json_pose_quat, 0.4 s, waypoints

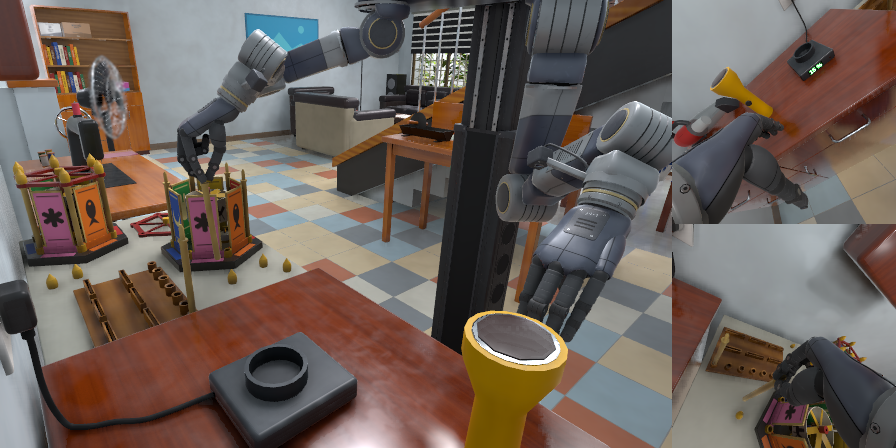R 556 -172 987, 4 -1 -100, 94 -34 4, 0, tips 15 40 124, 24 51 125, 6 55 125, -10 41 62, -22 39 57. L 350 379 894, 0 0 -100, -100 0 0, 96, tips 15 12 123, 21 -106 124, 4 -106 125, -13 -107 122, -28 -104 102. Base. Camera 829 547 1181, -59 -72 -37, -78 63 1
{"right": {"position": [0.556, -0.172, 0.987], "rotation": [0.014, 0.818, 0.575, 0.012], "gripper": 0.000, "thumb": [0.015, 0.040, 0.124], "index": [0.024, 0.051, 0.125], "middle": [0.006, 0.055, 0.125], "ring": [-0.010, 0.041, 0.062], "little": [-0.022, 0.039, 0.057]}, "left": {"position": [0.350, 0.379, 0.894], "rotation": [0.001, 0.707, -0.707, -0.001], "gripper": 0.096, "thumb": [0.015, 0.012, 0.123], "index": [0.021, -0.106, 0.124], "middle": [0.004, -0.106, 0.125], "ring": [-0.013, -0.107, 0.122], "little": [-0.028, -0.104, 0.102]}, "base": [0.000, 0.000, 0.000]}

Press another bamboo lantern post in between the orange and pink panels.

{"right": {"position": [0.502, -0.207, 0.972], "rotation": [0.013, 0.818, 0.575, 0.009], "thumb": [0.016, 0.043, 0.124], "index": [0.024, 0.050, 0.126], "middle": [0.006, 0.053, 0.125], "little": [-0.021, 0.040, 0.058]}, "left": {"position": [0.351, 0.379, 0.893]}}
